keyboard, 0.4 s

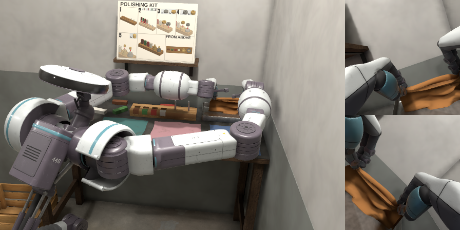R 439 671 1681, 23 83 51, 0 -52 85, 0, tips 21 40 153, 30 58 153, 7 57 153. L 253 672 1699, 26 82 51, 3 52 -85, 0, tips 21 -49 153, 30 -65 155, 5 -65 153. Base. Camera 1582, 1 43 91, 100 -3 0

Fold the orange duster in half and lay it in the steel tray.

R> a2 f18 s21 k3 e1 L> a3 f18 s22 k3 e1
